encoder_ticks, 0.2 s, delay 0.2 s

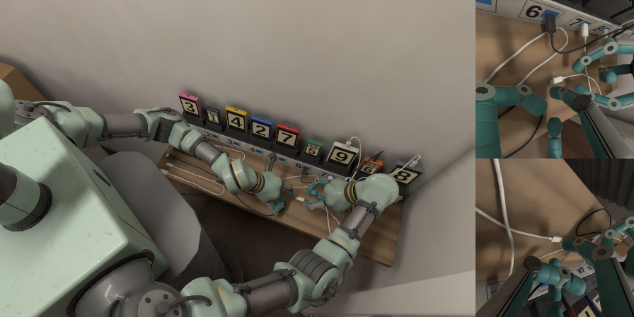R joints 44 20 -25 55 113 -131 -57, 523 -183 841, -27 52 -81, -37 72 59, 31, tips 0 29 102, 18 10 147, -19 10 146. L joints 45 9 -82 99 34 -80 -103, 481 -125 846, 55 -40 -73, 59 -43 68, 10, tips 0 0 146, 16 -10 108, -17 -10 109. Torso joints 449. Base. Camera 169 -295 1705, 28 39 -88, 75 -66 -5
2554,2272,1766,2677,3335,560,1405,31,0,29,102,18,10,147,-19,10,146,2555,2153,1111,3177,2439,1140,871,10,0,0,146,16,-10,108,-17,-10,109,449,0,0,2048

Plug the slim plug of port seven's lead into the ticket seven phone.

2548,2261,1773,2659,3307,579,1377,31,0,29,102,18,10,147,-19,10,146,2557,2140,1105,3135,2426,1176,858,10,0,-1,146,16,-10,109,-17,-10,108,449,0,0,2048
